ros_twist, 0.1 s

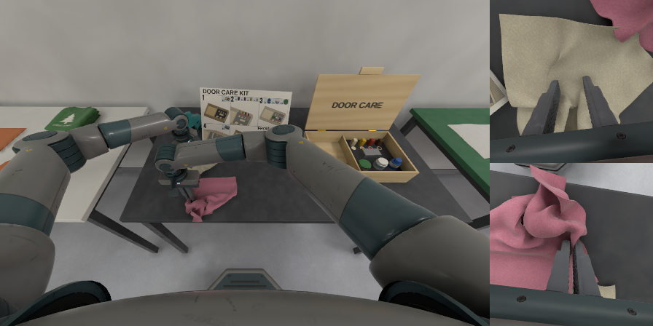R 464 228 22, 1 0 -100, 0 100 0, 6. L 655 257 14, 0 0 -100, -91 42 0, 37. Base. Head 0 52. Camera 128 1 682, 62 0 -79, 0 -100 0

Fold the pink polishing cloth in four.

right_twist: {linear: {x: -0.019, y: 0.001, z: 0.004}, angular: {x: 0.00, y: 0.00, z: 0.00}}
right_gripper: {position: 0.006}
left_twist: {linear: {x: 0.000, y: 0.000, z: 0.000}, angular: {x: 0.00, y: 0.00, z: 0.00}}
left_gripper: {position: 0.036}
cmd_vel: {linear: {x: 0.000, y: 0.000}, angular: {z: 0.00}}
head: {pan: 0.00, tilt: 0.00}
